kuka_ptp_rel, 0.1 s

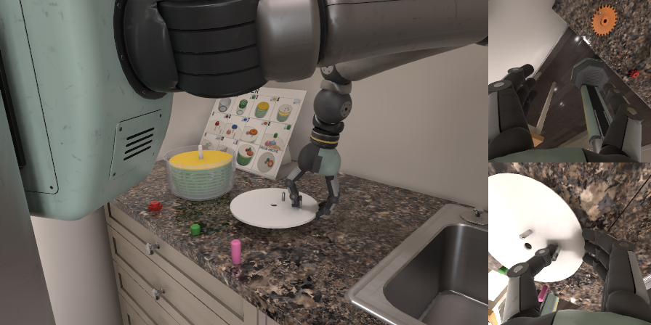R joints 107 66 -120 119 -66 5 -126, 439 -300 49, 1 17 -98, -4 -98 -17, 43, tips 0 -30 145, 23 27 146, 0 31 146, -23 28 146. L joints -28 128 29 119 -70 26 -122, 446 361 209, -1 2 -100, 9 -100 -2, 109, tips 0 64 145, 23 -63 147, 0 -62 147, -23 -63 147. Torso joints 797. Base. Camera -290 -370 386, 91 28 -31, 29 -96 -2

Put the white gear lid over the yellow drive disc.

R: PTP_REL {A1 1.58, A2 0.43, A3 1.21, A4 0.91, A5 -2.00, A6 1.18, A7 2.32}
R: GRIP(28.3)
L: GRIP(109.7)
